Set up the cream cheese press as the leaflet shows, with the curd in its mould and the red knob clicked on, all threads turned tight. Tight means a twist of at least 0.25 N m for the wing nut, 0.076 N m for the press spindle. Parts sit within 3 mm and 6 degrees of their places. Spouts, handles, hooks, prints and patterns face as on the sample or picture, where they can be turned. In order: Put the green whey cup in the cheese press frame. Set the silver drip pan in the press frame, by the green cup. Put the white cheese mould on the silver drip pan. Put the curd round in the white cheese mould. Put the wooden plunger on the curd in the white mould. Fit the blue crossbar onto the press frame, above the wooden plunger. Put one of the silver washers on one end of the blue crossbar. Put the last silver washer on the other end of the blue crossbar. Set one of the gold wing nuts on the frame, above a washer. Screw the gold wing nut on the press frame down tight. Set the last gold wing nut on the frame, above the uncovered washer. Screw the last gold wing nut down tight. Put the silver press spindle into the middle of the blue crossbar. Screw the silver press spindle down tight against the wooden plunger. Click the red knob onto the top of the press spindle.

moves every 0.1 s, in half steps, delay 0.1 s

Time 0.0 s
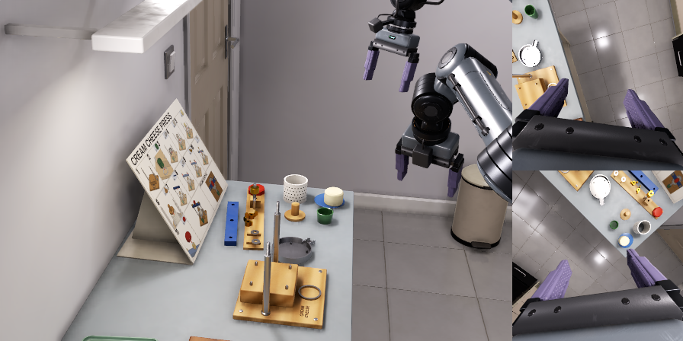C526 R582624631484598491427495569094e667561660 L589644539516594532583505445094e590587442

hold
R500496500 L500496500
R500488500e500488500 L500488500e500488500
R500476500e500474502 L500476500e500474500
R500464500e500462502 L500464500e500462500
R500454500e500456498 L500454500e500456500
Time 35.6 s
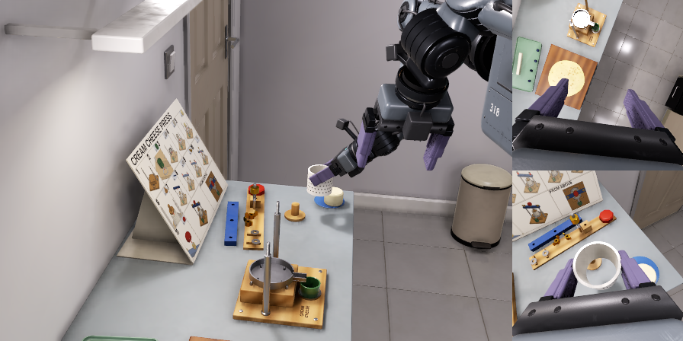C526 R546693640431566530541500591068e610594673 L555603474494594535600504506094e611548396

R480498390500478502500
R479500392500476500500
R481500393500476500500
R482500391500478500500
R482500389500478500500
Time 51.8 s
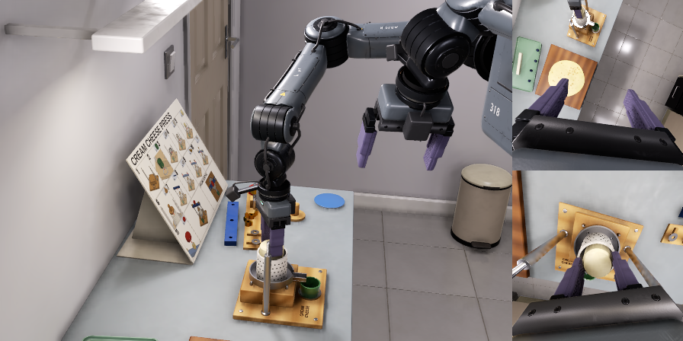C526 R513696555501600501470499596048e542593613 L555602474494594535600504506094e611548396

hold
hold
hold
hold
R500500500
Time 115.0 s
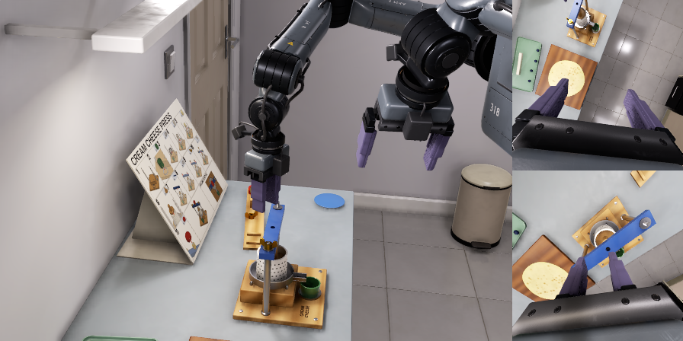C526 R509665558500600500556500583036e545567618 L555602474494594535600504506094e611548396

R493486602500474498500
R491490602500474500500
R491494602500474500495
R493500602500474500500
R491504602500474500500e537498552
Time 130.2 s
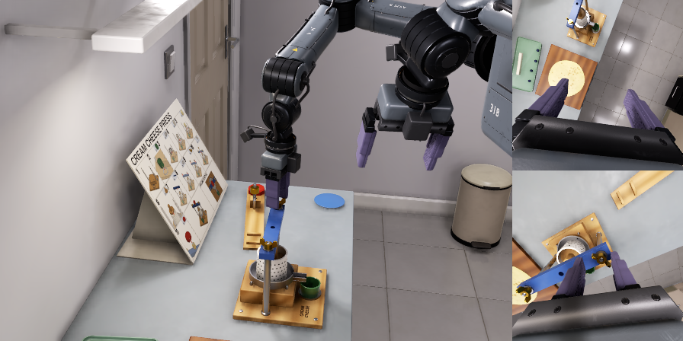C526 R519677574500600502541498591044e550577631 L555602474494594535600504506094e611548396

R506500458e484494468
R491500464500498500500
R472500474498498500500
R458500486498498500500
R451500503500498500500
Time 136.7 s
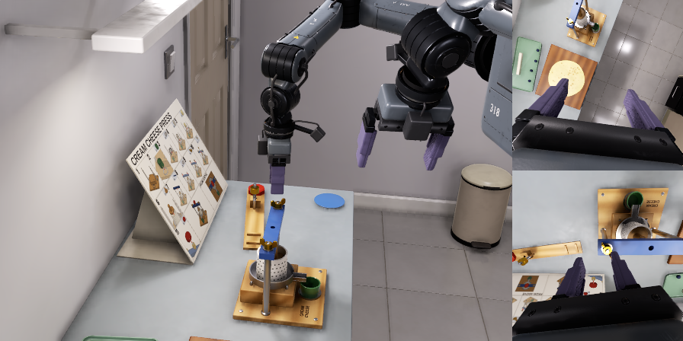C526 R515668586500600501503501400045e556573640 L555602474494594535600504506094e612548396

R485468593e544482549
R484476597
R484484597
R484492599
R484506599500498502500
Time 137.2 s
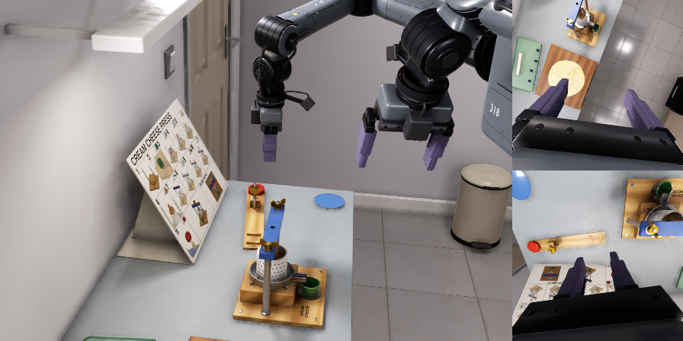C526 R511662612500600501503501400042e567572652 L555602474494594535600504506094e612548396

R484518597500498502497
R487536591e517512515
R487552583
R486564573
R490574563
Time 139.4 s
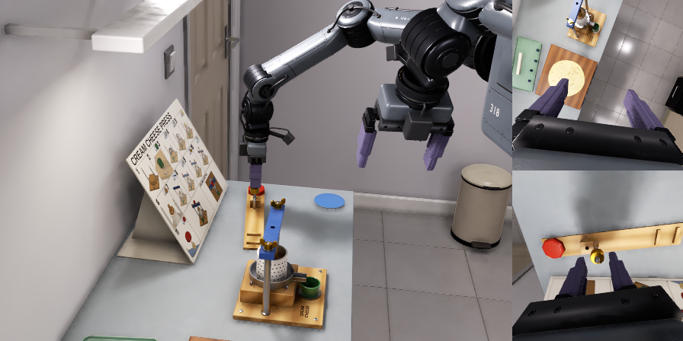C526 R504705651500600501505501400039e565592650 L555602474494594535600504506094e612548396

R500524500
R500518500
R500510500
hold
hold
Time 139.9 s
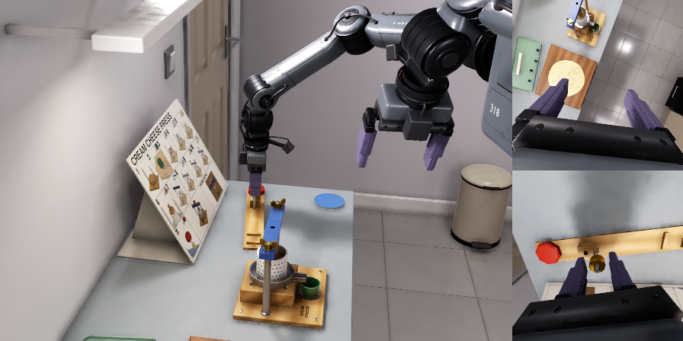C526 R504709651500600500505500400039e564594649 L555602474494594535600504506094e612548396

R500500500500500500473
hold
hold
hold
hold
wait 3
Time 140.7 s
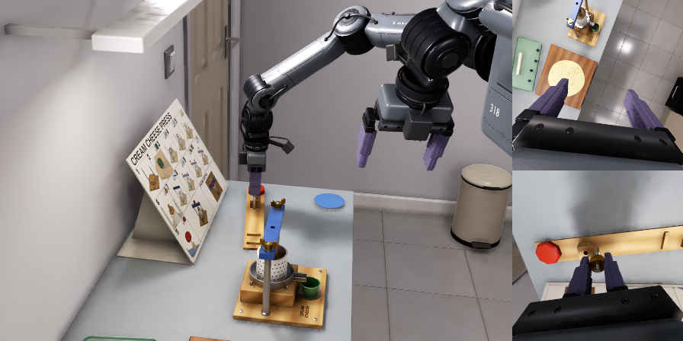C526 R504709651500600500505500400024e564594649 L555602474494594535600504506094e612548396

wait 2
R502486500500496500500
R500470500500494500500
R498452502500490500500e517484517
R498440498500484500500e521478520
R497432485500478500500e514466515
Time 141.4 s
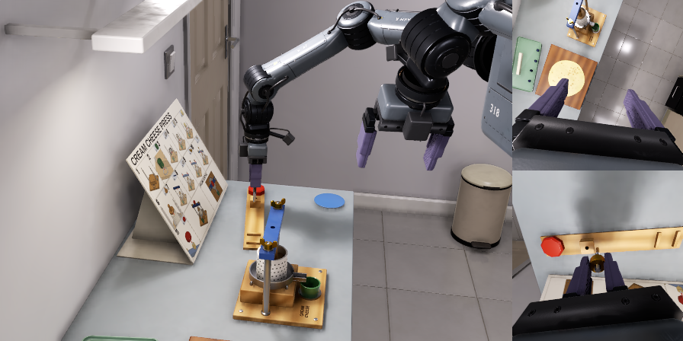C526 R504700651499600500513501401024e567590653 L555602474494594535600504506094e612548396

R493432470500474500500
R488440455500470500500
R485446440500466500500
R484450432500464498500
R485452430500464498500
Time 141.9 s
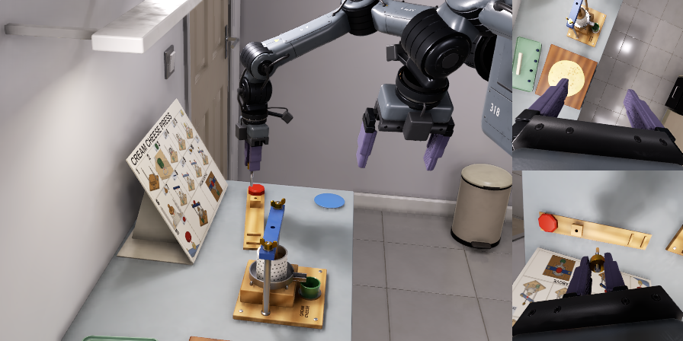C526 R501684637499600500542501409024e566582652 L555603474494594535600504506094e612548396

R487456430500466500500
R489458429500466500500
R491464427500466500500e478476476
R494468424500464500500e473474469
R498472422500464500500e475474469
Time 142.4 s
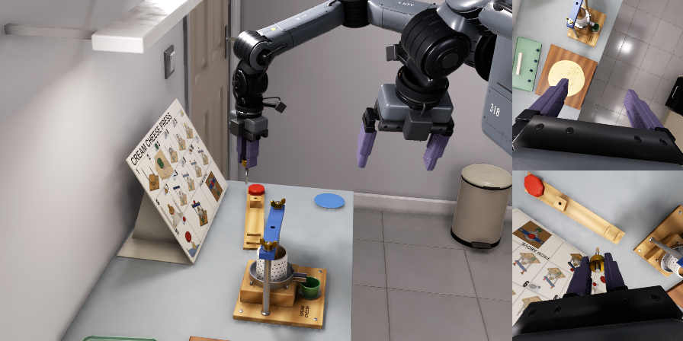C526 R498673617499600500569501428024e561576646 L555602474494594535600504506094e612548396

R501476421500466500500e476476467
R505482420500466498500
R507484418500464498500
R510486416500464500500
R513486417500466500500
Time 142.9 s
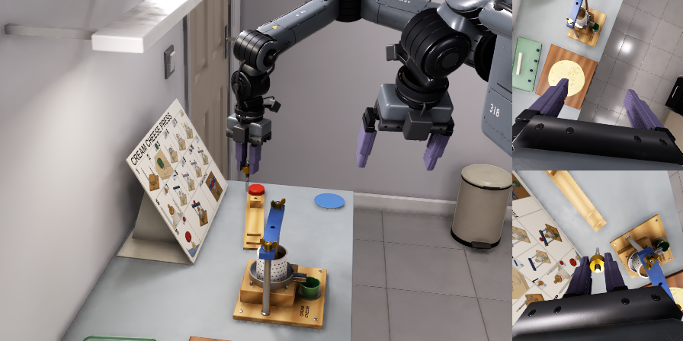C526 R500668595499600501589501455024e554571637 L555602474494594535600504506094e612548396

R517486420500466500500
R517486420498466500500e481480462
R523486421498464500500e481482460
R527486422500464500500e483486462
R531488422500466500500
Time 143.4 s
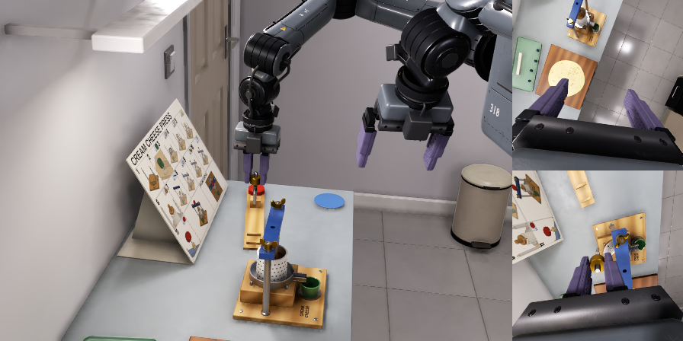C526 R505664573499600500599501487024e549567626 L555602474494594535600504506094e612548396

R532488425500466500500
R532492429500466500500
R528500436500468500500
R520512459500476500500
R510520481500488500500
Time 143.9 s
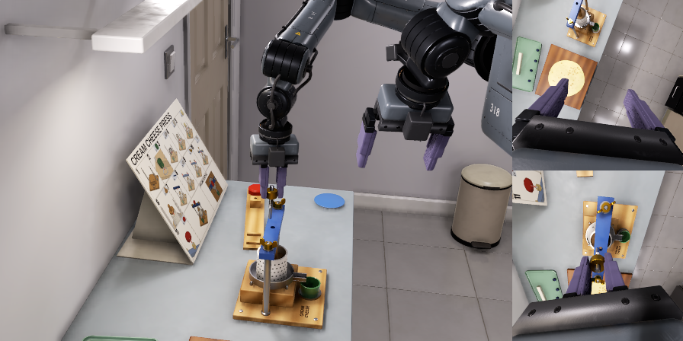C526 R513663556499600500599501517024e544566616 L555602474494594535600504506094e612548396

R503514496
R500504500500498500500
hold
hold
hold
R500502502498502498500
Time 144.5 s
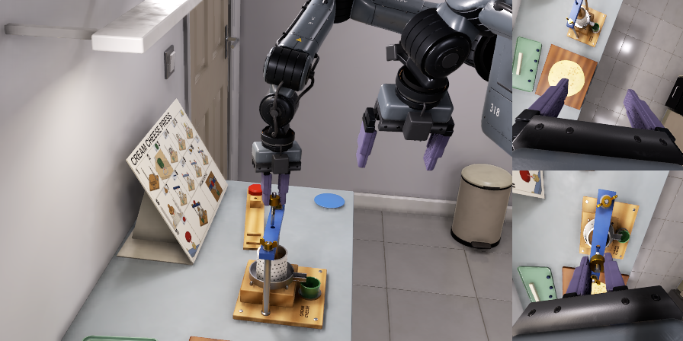C526 R513665555499600500598501519024e544567616 L555602474494594535600504506094e612548396

R499504504
R500508502
R500508500
R500510500
R500512500e499500496
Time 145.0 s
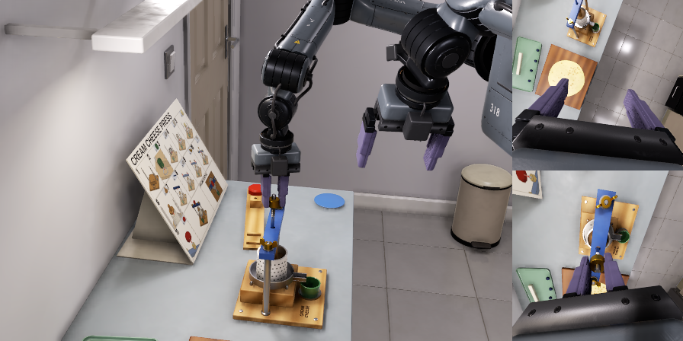C526 R513667555500600500598500518024e544569616 L555602474494594535600504506094e612548396

hold
R500502500
hold
hold
R500508500
R500518500
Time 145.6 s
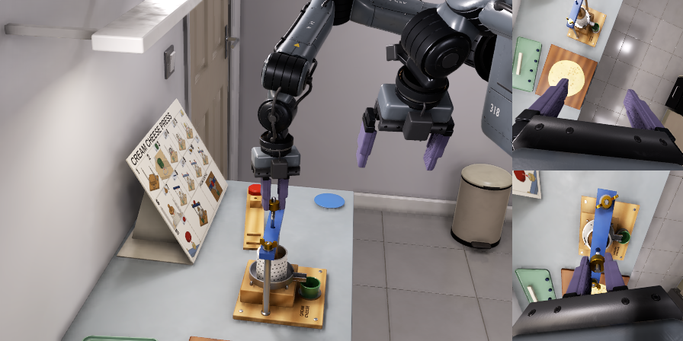C526 R513669555500600500598500518024e544569615 L555602474494594535600504506094e612548396

R500524500
R500526500
R500526500
R500520500
R500512500
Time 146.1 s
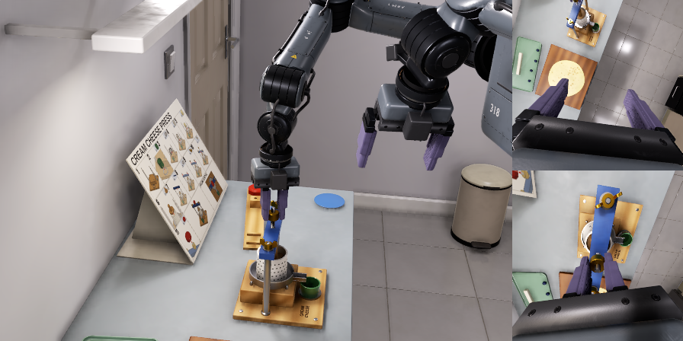C526 R514675555500600500598500518024e543573615 L555602474494594535600504506094e612548396

hold
hold
R498508500500546500500
R498506500500592500500e499518504
R498506500500608500500
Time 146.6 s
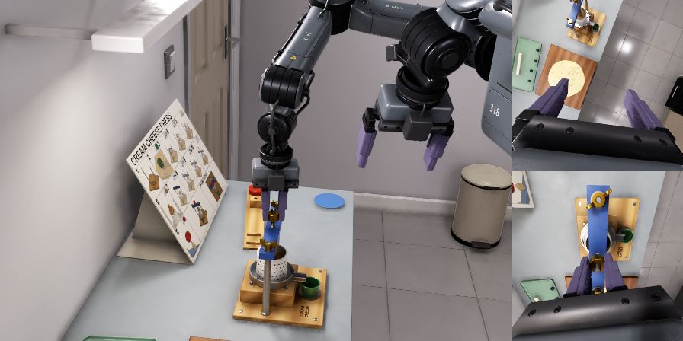C526 R514675555500600500599500485024e543574615 L555603474494594535600504506094e612548396

R498506500500610500500
R498506500498610500500
R498504500498610500500e501518504
R498504500500612500500e500500500 Le498502500
R498504500500604500510e500500502
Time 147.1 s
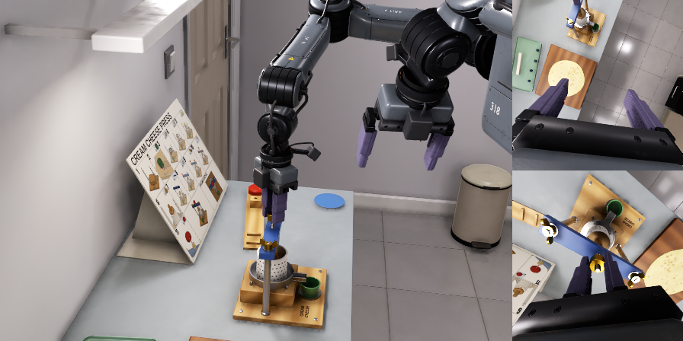C526 R514675555500600500538500407024e543579617 L555602474494594535600504506094e611548396

R498504500498564500508
hold
R498504500500504500500
hold
R500500500
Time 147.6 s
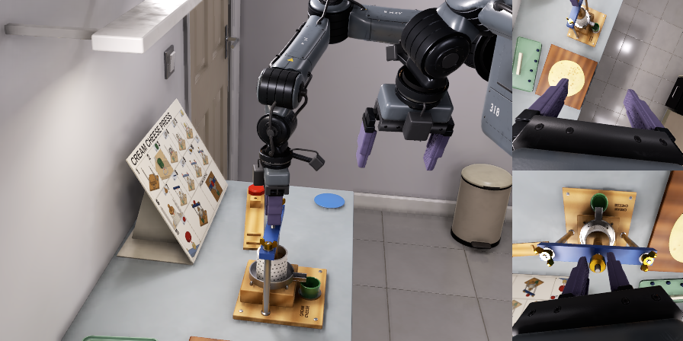C526 R513676555500600500510500400032e543580616 L555602474494594535600504506094e611548396

hold
hold
hold
R500490500
R500484502
R499488506
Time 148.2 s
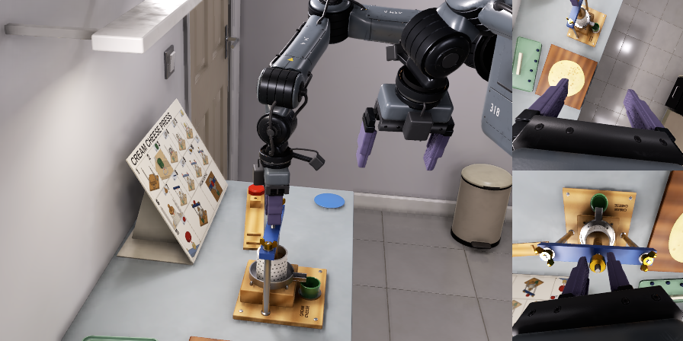C526 R513675555500600500510500401032e543579617 L555602474494594535600504506094e611548396

R498496510500498500500
R487500506500490500500
R475502501500480500500
R469502502500476500500
R472502507502476500500
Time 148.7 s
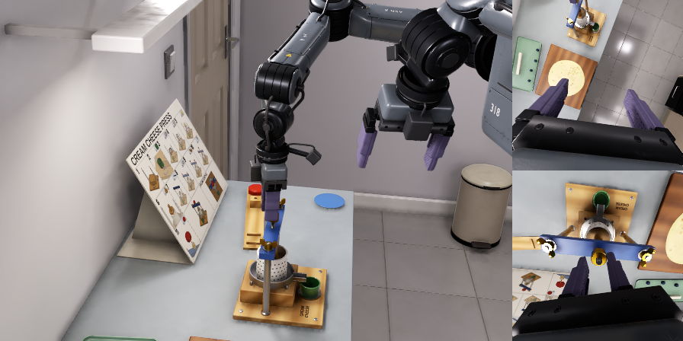C526 R510674556500600499520499402033e543578616 L555602474494594535600504506094e611548396

R476502518502474500500e499488494
R485502526502474500500
R493502527502474500500
R498502522500474498500
R507502518500474498500
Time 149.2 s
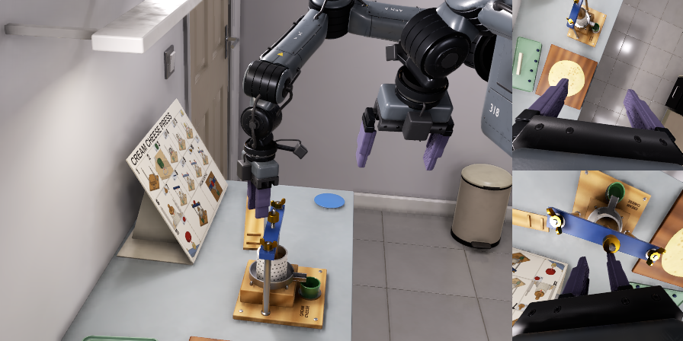C526 R505674560500600499542499409032e543576617 L555602474494594535600504506094e611548396

R518502514502474500500
R522502510500474500500
R522502510500474498500
R520502512500474498500
R518502512500474500500
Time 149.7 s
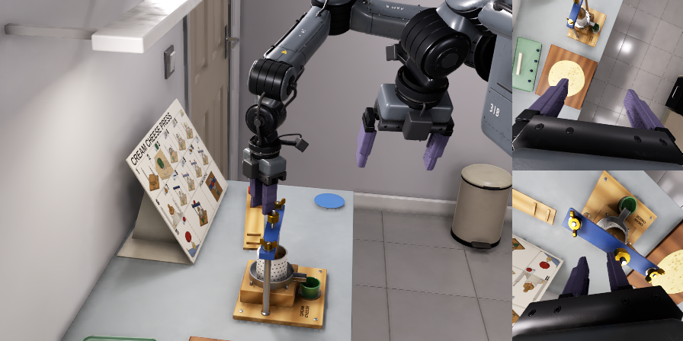C526 R509674564500600500563500422032e545575621 L555602474494594535600504506094e611548396

R520502504500474500500
R520502492498474500500
R520502481498474500500e498492491
R517502477500474500500e495490485
R507502473500474500500e493494482
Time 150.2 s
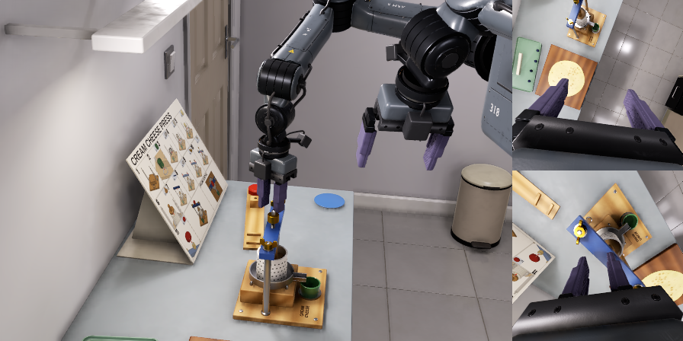C526 R514674564500600500579500439032e545573621 L555602474494594535600504506094e611548396

R498502469498476500500e491498474
R486502465498476502500
R478502467498476502500
R479502472500476502500
R482500474500476502500
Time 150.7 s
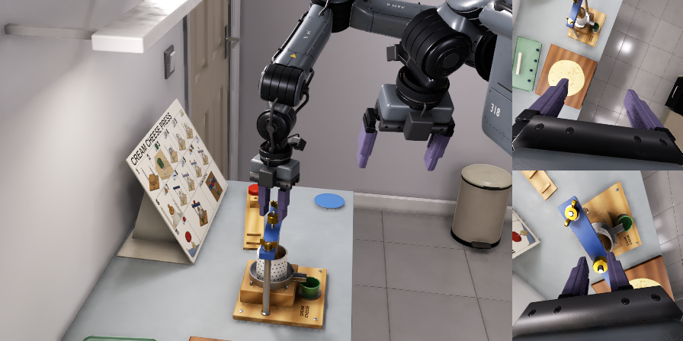C526 R513675556501600499592499460033e543573614 L555603474494594535600504506094e611548396

R482500474500476502500
R480500476502476502500
R472500485501476504500
R470500498499474504500
R472500507500474502500
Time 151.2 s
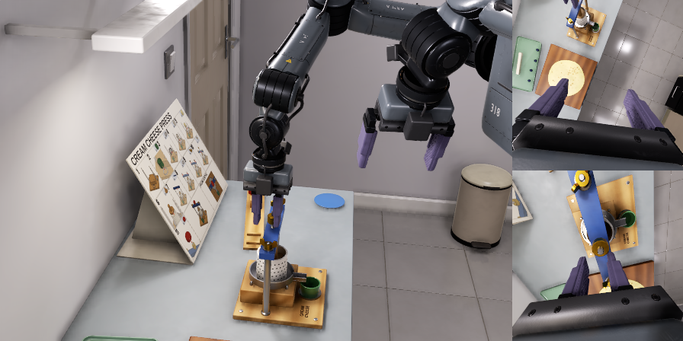C526 R508675550500600499598499482032e541572608 L555602474494594535600504506094e611548396

R476502510502474500500
R487502516502474500500
R496502522502474500500
R501502525502474500500e504486509
R502502523500474500500
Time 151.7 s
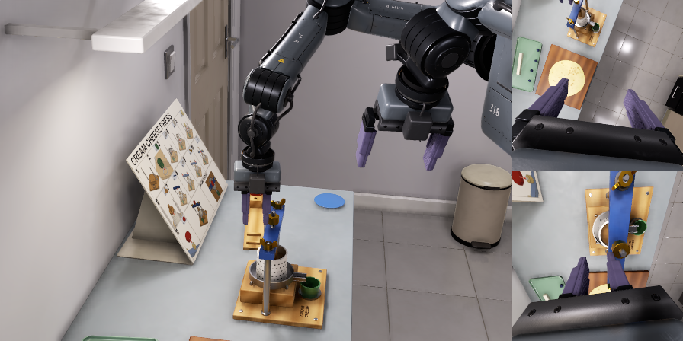C526 R504676553500600499600500506032e541571608 L555602474494594535600504506094e611548396

R500502524500476500500
R500502524500476498500
R507502520502474498500
R515502515502474498500
R523502508500474498500
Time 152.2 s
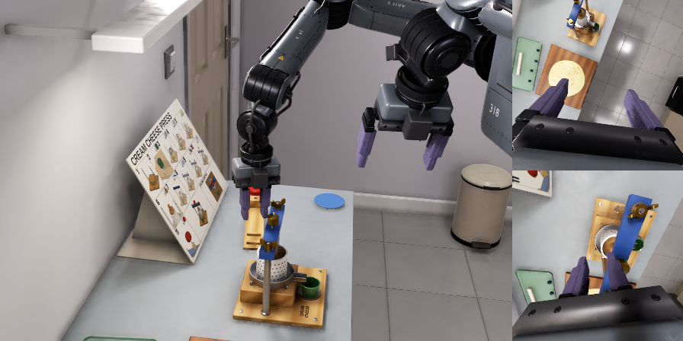C526 R504676558500600500596501530032e542569611 L555602474494594535600505506094e611548396

R526502503500474500500
R525502495500474500500
R525502486498474500500
R521502473498476500500
R518502469498478500500e496492479
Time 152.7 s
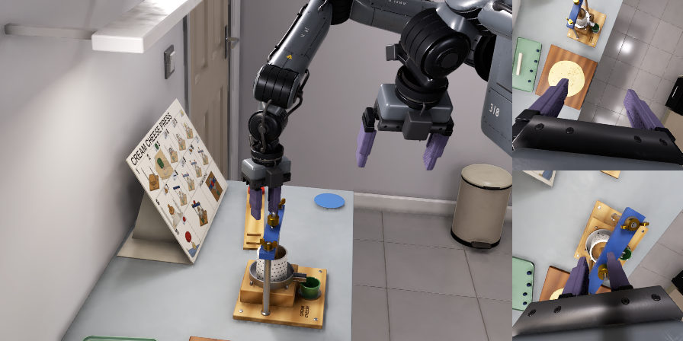C526 R510676559500600500586500552033e543567612 L555603474494594535600504506094e611548396

R514504478498486500500
R511506494
R506508499
R502508500
R500506500
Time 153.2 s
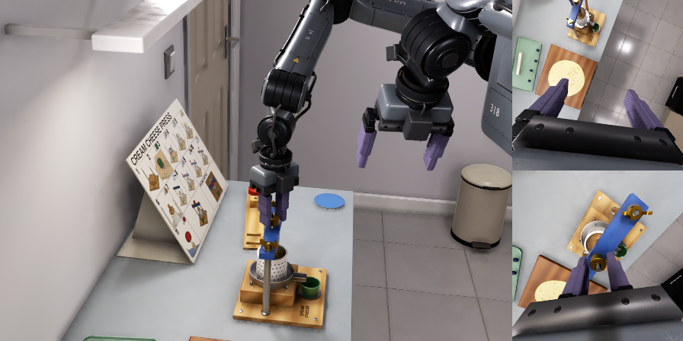C526 R514678555500600499581500559032e543567610 L555603474494594535600504506094e611548396

hold
hold
hold
R500498500500500500479
hold
hold
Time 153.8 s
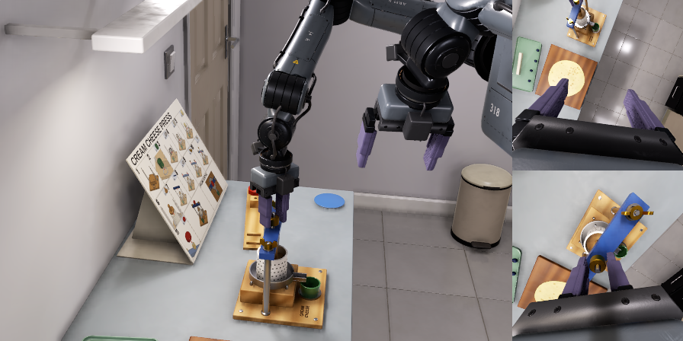C526 R514678555500600499581500559032e543567611 L555602474494594535600504506094e611548396

hold
hold
hold
R500500500500520500500
R500500500500556500500
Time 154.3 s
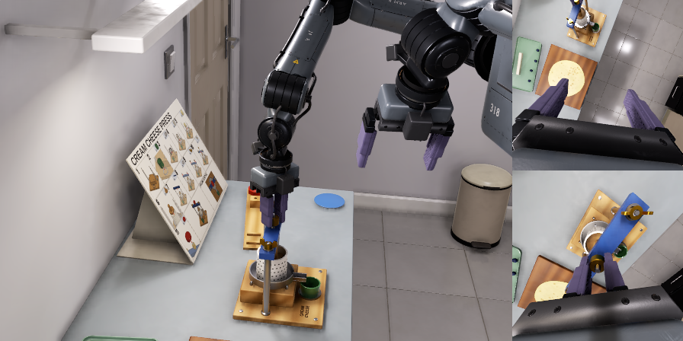C526 R514678555500600499584500554024e543568611 L555602474494594535600504506094e611548396

R500500500500582500500
R498500500500590500500e499518506
R498500500500590500500
R498500500500592500500
R498500500500594500500
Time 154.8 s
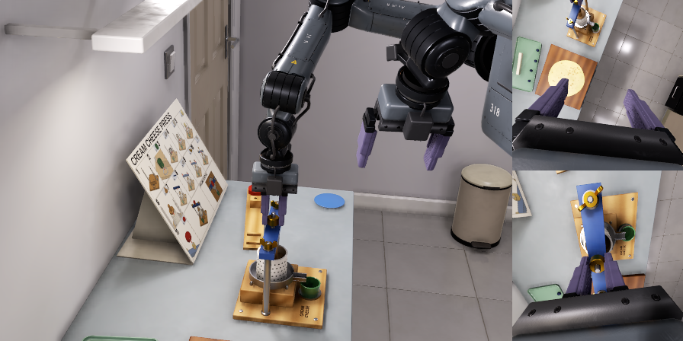C526 R514678555500600500597500476025e542573614 L555602474494594535600504506094e611548396

R498500500500594500500e500516508
R498500500500574500500
R500500502500538500500
hold
hold
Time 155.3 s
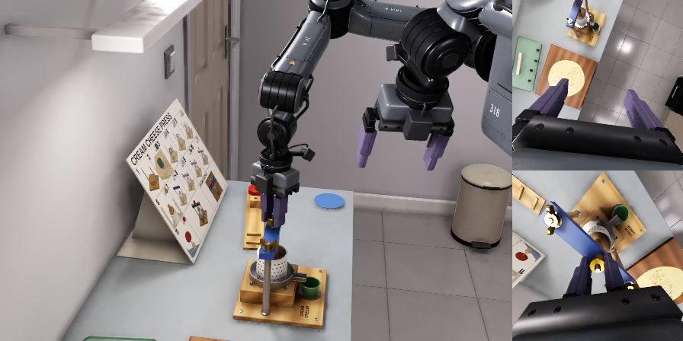C526 R514678555500600500574500433024e543576615 L555602474494594535600504506094e611548396

R500500502500536500500
R500502502500570500500
R498502500500582498500e499516504
R498502500500578498500
R500502502500550500500
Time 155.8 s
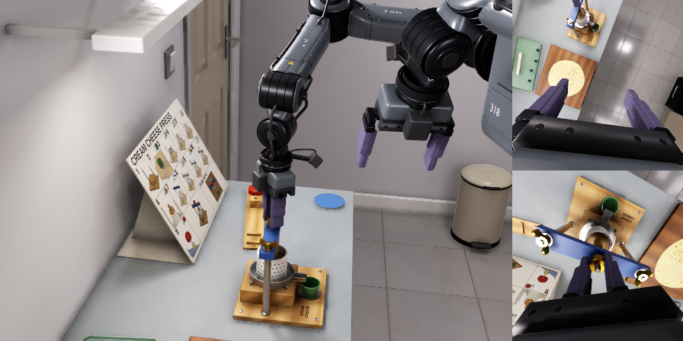C526 R513678555500600500530500405025e543579616 L555602474494594535600504506094e611548396

hold
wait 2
R500502502500502500510
R500502502500502500508
hold
hold
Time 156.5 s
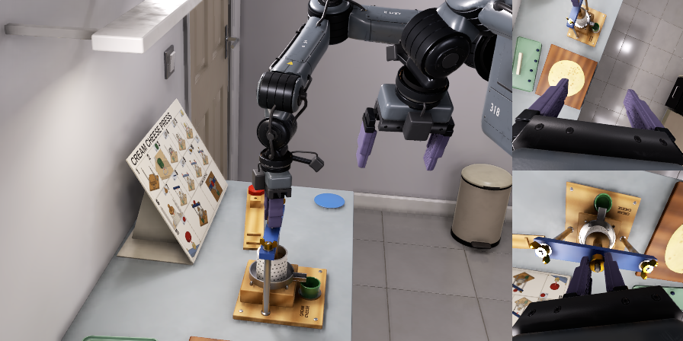C526 R513678555500600500522500403025e543580616 L555602474494594535600504506094e611548396

hold
R500498498
hold
hold
hold
R500486500
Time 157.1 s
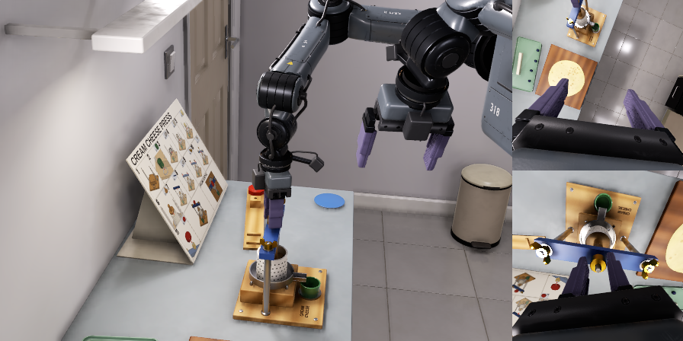C526 R513678556500600500521500402032e543580616 L555602474494594535600504506094e611548396

R500468502500498500503
R499448514504488503500e506458503
R498440534509476504505e511434508
R497456569514468503500e517442519
R498480599518462501507e522466537
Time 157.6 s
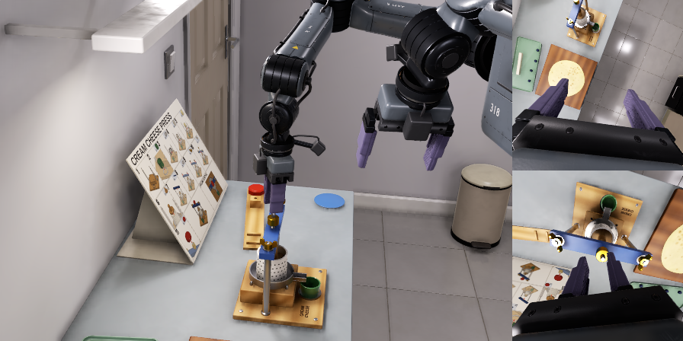C526 R513667561497600504534505406037e545568620 L555602474494594535600504506094e611548396

R497496611520460500500e524484547
R495498611518460499503e526486548
R495498611518462501500e530486548
R495498613520462502503
R495500611520462500500
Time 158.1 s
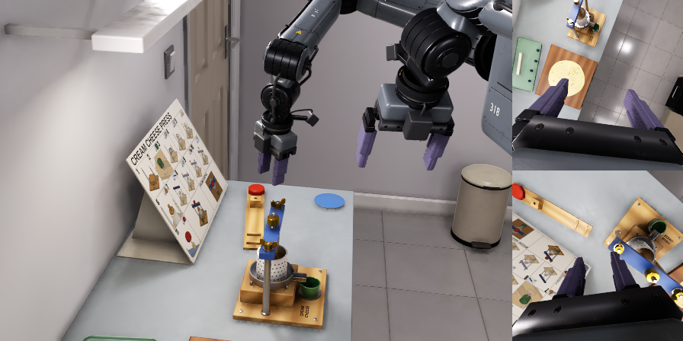C526 R512665591492598520565520427046e553565634 L555603474494594535600504506094e611548396

R495498611520462500503
R495498611518462501500e543498555
R495498611518460501503e549498556
R494498609520460502500e552504557
R494498609520462502503e560522562
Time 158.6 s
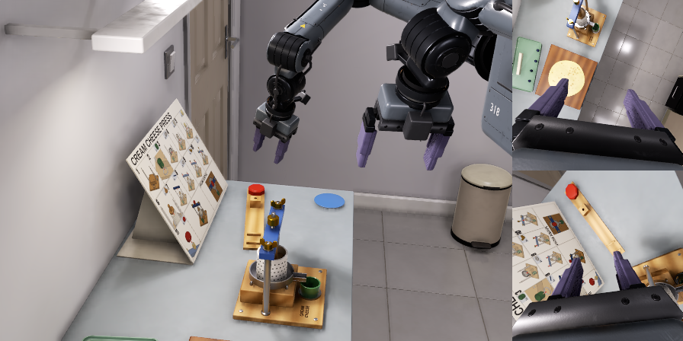C526 R511665622482593532586530460052e566565649 L555603474494594535600504506094e611548396

R494498609518462501500e572544571
R494498609518462499500e580560570
R494498609520462500500e584558561
R494500609520460502505e593556556
R494506607522458502500e597552547
